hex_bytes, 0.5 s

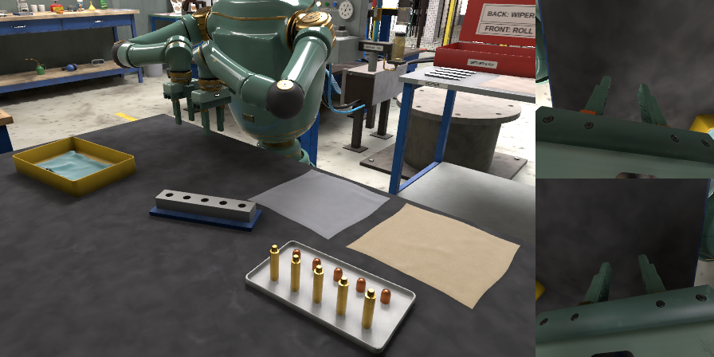R -267 395 1257, 0 100 -1, 68 1 73, 41. L -162 394 1149, 0 100 0, -68 0 -73, 41. Base. Camera 486, 0 44 90, 100 0 0

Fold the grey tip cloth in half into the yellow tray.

800800800800800800A198008008008008008009FC800EA1800
